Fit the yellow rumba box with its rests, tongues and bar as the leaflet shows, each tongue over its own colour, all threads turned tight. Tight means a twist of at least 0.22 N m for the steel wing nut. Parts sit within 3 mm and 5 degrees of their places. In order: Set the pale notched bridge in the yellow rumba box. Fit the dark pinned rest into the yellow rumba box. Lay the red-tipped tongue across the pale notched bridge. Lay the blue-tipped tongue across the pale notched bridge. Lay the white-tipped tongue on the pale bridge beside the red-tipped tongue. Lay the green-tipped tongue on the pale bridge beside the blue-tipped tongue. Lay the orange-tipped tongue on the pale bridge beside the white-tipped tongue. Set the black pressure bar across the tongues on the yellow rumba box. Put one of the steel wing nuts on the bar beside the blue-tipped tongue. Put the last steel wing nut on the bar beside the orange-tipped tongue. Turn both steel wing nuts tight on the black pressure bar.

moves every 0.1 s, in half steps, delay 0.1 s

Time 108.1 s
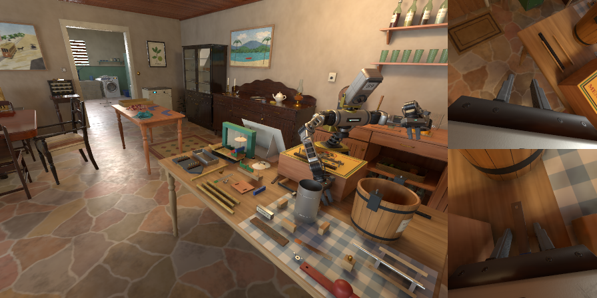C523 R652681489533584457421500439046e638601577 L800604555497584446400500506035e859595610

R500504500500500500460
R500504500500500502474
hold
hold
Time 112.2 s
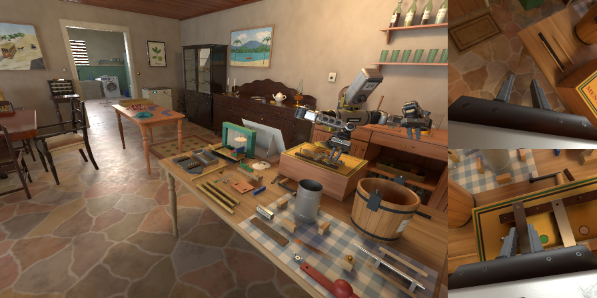C523 R670634535458584465436500577023e630574588 L800605555497584446400500506035e859595610

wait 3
R506498501
R511498504498498500500
R513500506
R513500506500496498500
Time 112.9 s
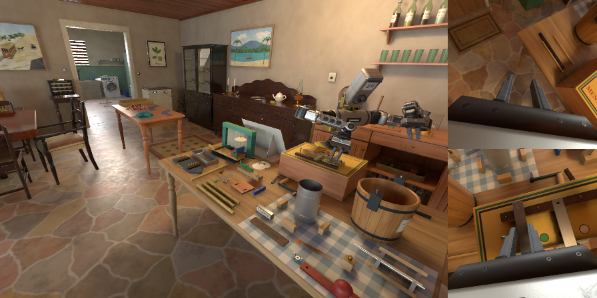C523 R671633536458584464435500576023e631574587 L800605555497584446400500506035e859595610

hold
R502500502500500500500
hold
hold
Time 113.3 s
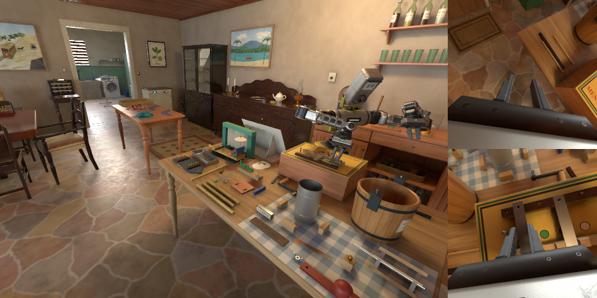C523 R673633537459584464434501575023e631573587 L800605555497584446400500506035e859595610

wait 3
R500502500
R500506502502498500500
R500510502
R500512500
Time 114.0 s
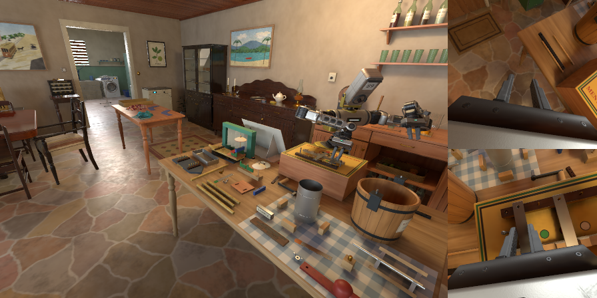C523 R673634537459584464434500575023e631574587 L800605555497584446400500506035e859595610

R500512500
R500510500
R502506500
hold
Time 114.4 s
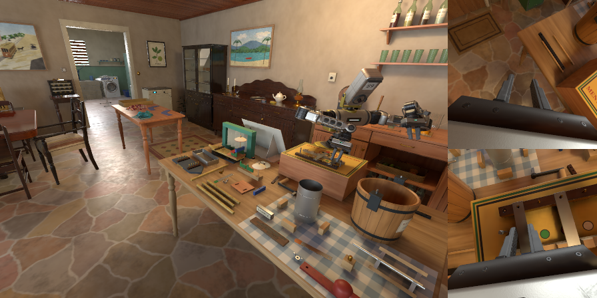C523 R673637537459584464434500575023e631575586 L800605555497584446400500506035e859595610

R500502500
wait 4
R500502500500500500514
hold
hold
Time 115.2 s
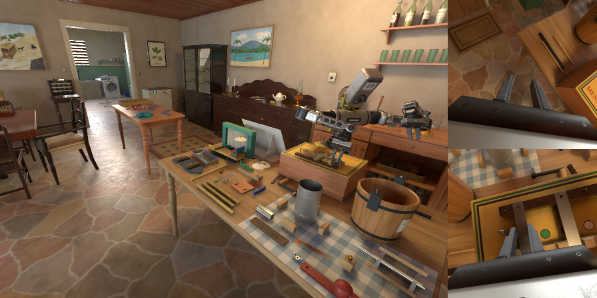C523 R673637537460584464434500575037e631575586 L800605555497584446400500506035e859595610

hold
R500492500e502490502
R500480500
R508466497500494500500
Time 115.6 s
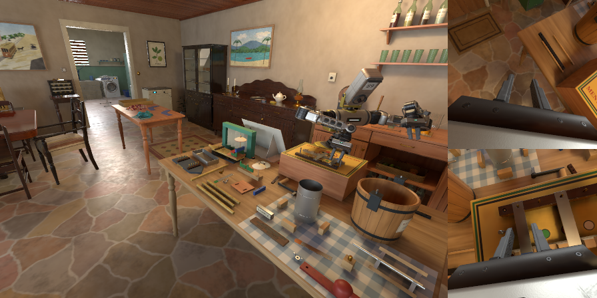C523 R673636537459584464434500575037e631573587 L800604555497584446400500506035e859595610

R519452491500484500500
R530450484500474500500
R537462481500468500500
R539472481500464500500
